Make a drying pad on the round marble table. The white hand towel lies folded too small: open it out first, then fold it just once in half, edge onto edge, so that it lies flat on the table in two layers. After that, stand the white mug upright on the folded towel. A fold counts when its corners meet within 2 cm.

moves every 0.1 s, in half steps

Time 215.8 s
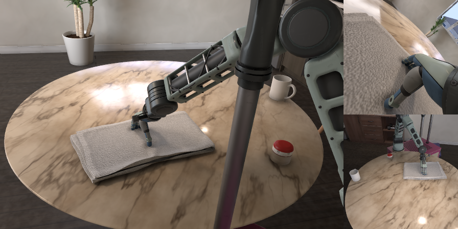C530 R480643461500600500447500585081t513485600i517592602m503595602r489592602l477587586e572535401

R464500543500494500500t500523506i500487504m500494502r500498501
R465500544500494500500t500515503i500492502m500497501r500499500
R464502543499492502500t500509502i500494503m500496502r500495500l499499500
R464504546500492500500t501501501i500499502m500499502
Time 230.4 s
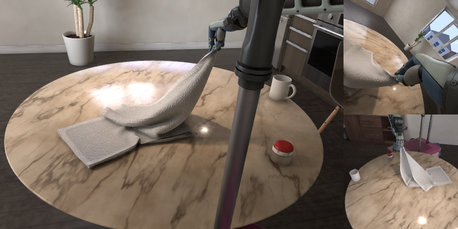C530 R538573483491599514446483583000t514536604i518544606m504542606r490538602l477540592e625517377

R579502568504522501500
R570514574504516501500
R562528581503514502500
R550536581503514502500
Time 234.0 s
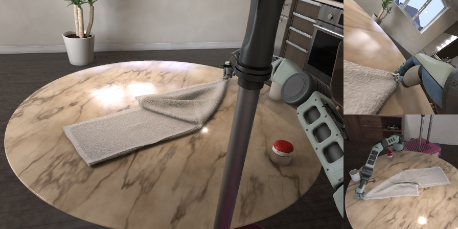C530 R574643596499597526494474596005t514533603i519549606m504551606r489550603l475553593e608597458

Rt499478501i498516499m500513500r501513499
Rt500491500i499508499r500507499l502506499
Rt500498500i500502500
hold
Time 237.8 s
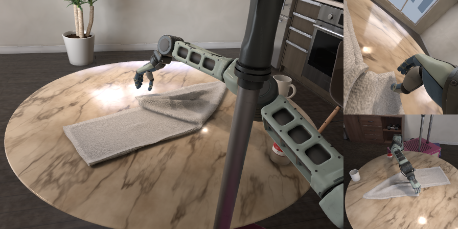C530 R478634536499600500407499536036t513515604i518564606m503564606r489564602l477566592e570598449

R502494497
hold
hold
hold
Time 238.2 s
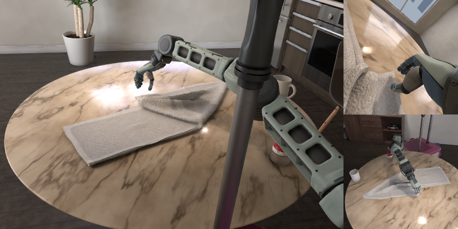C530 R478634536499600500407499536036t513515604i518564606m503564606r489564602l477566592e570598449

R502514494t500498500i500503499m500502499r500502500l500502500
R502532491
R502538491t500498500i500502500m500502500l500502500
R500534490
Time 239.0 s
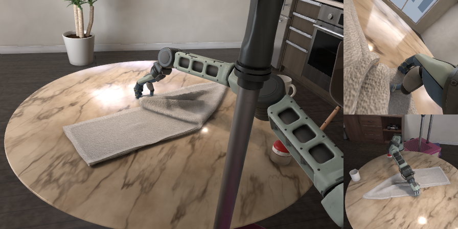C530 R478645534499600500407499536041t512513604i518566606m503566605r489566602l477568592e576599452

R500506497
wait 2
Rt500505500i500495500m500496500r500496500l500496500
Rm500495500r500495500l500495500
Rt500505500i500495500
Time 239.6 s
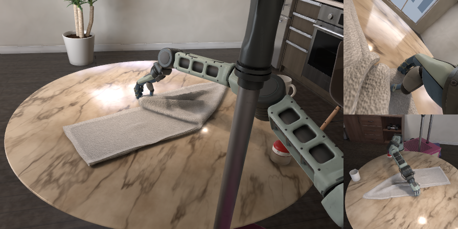C530 R478645534499600501407499536036t512514604i518563606m503563605r489563602l477565592e576599452

Rt500505500i500494500m500495500r500495500l500495500
Ri500494500m500496500r500495500l500495500
Rt501505500i500494500m500496500r500495500l500495500
Rt501505500i500494500m500496500r500495500l500495500
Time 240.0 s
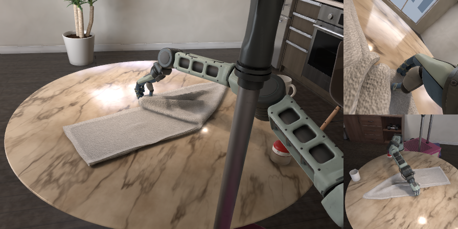C530 R478645534499600500407499536028t512517605i518557606m503558605r489557602l477559592e576599452

Rt501505500i500494500m500496501r500495500l500495500
Rt500505500i500494500m500496501r500495500l500495500
Rt500506500i500493500m500496501r500495500l500495500
Rt500506500i500493500m500495500r500495500l500495500
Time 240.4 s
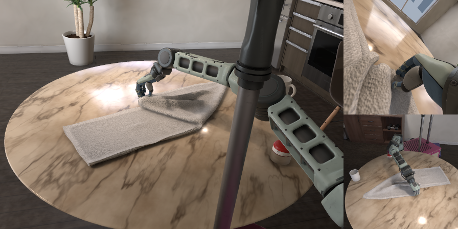C530 R478645534499600500407499536018t512521605i518551606m504553605r489551602l476553592e576599452

Rt501506500i500493500m500495500r500495500l500495500
Rt501507500i500492499m500495500r500495500l500494500
Rt501507500i500492498m500495500r500495500l501494500
Rt500508499i500493498m500495500r500495500l501494500
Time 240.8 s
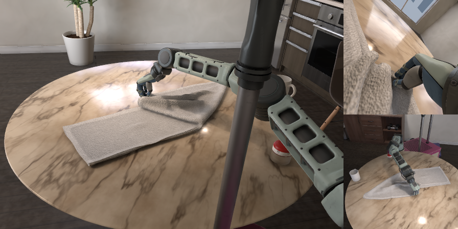C530 R478645534499600500407499536006t512526605i518542606m504546605r489545602l476546592e576599452

Rm500495500r500495500l500494500
Rt500503499m500495500r500495500
Rm500495500
Rt501511497i499494498m500499499
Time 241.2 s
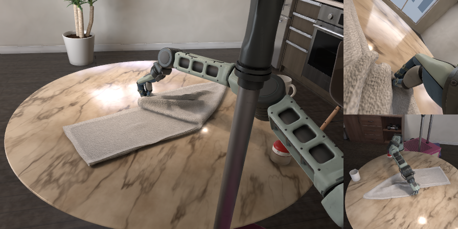C530 R478645534499600500407499536002t512526605i518541605m503541606r489539602l476540592e576599452

Rt502524491i498488494m500496497
Rt504536483i497482490m501493495
Rt505538480i497479489m501492495
R501502498
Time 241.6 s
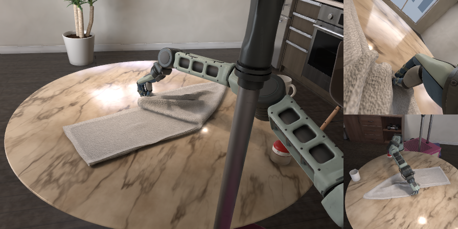C530 R478645534499600500407499536000t512528605i518542605m506541605r489538602l476540592e576599452

R505490496
R509472494
R514456495
R514450495
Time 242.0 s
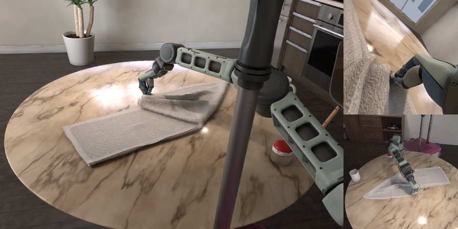C530 R480639534499600500407499536000t513528605i518541605m506540604r489539602l476540592e578596452

R512456494
R508466493
R505480496
R501492498
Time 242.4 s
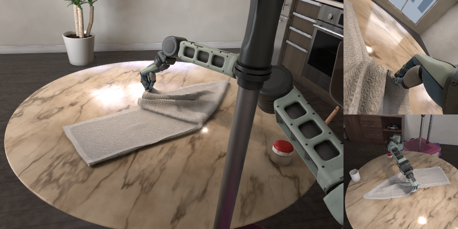C530 R482634533499600500407499536000t513528605i518541605m506540604r489539602l476540592e580592451

hold
hold
R515478493
R530456492
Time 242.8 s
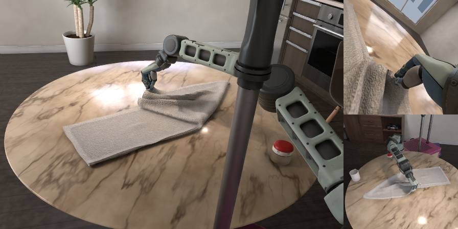C530 R484631533499600500407499536000t513528605i518541605m506540604r489539602l476540592e581591451

R546434492500502500500
R554426487
R562416486500502500500e560446489
R565414486e559448487
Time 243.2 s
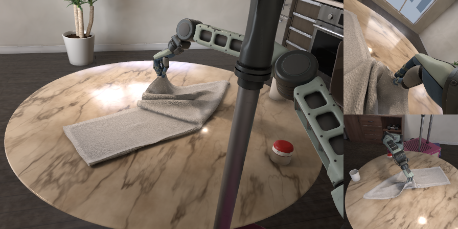C530 R496615531499600500407499538000t513528605i518541605m506540604r489539602l476540592e592579449

R567418487500502500500e557450483
R572420486e559450481
R577424487e561454481
R581428488e563458479
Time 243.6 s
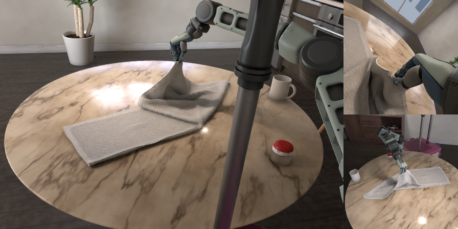C530 R512598528499600500408499539000t513528605i518541605m506540604r489539602l476540592e606568445

R585436485e565462478
R589440486e568466478
R591446487500498500500
R594448487500496500500
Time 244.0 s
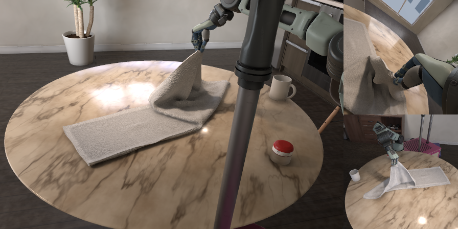C530 R532586526499600501407499538000t513528605i518541605m506540604r489539602l476540592e621561440

R596456484
R599466481500498500500
R600480479500496500500
R602492476500494500500e584490470
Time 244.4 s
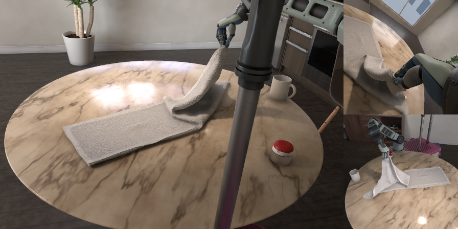C530 R554580522499600501406499535000t513528605i518541605m506540604r489539602l476540592e637555433

R600508472498494499500e587498469
R598520471498496499500
R597528469500496500500
R596532471500494500500
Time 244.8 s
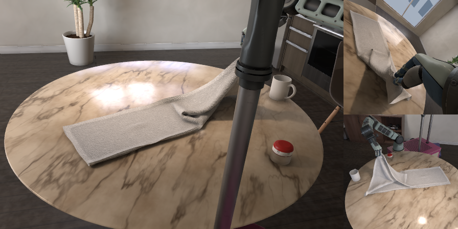C530 R573585517499600501405499532000t513528605i518541605m506540604r489539602l476540592e656554425

R594534470500494500500
R592536469500494500500e578518465
R584540470500494500500
R579546474498494499500
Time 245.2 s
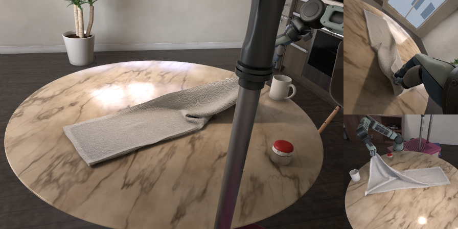C530 R596595510499600501404499527000t513528605i518542605m506540604r489539602l476540592e673557417

R565546476
R550544479500496500500
R540544482500496500500
R539546484500496500500
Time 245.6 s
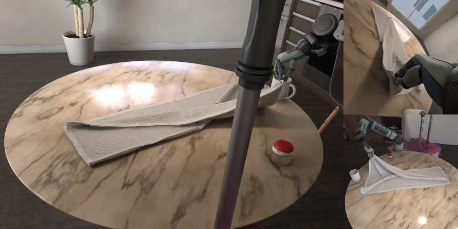C530 R607605506499600500403499525000t513528605i518542605m506540604r489539602l476540592e683561411

R536548484500496500500
R532550484500496500500e533528492
R529552484498496499500e533530492
R526552485500496500500
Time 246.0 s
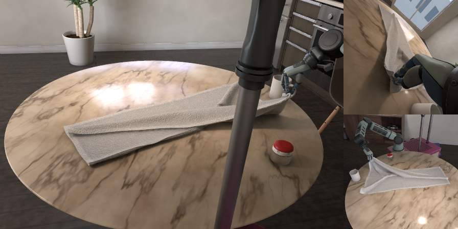C530 R614617503499600500402499522000t513528605i518542605m506540604r489539602l476540592e690567409

R528554486500496500500
R528554486501496498500
R528554486501496498500
R525552486500496500500
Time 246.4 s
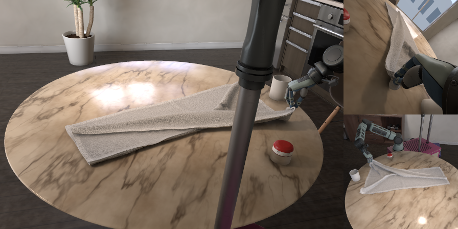C530 R621630500500600501402499519000t513528605i518542605m506540604r489539602l476540592e696572407

R528554486
R528552486500496500500
R522544487
R517534490500498500500
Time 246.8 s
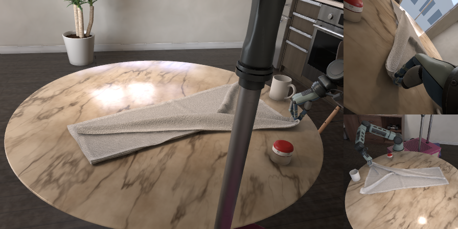C530 R626641497499600500401499517000t513528605i518542605m506540604r489539602l476540592e701578405

R509518494e511518498
hold
hold
hold
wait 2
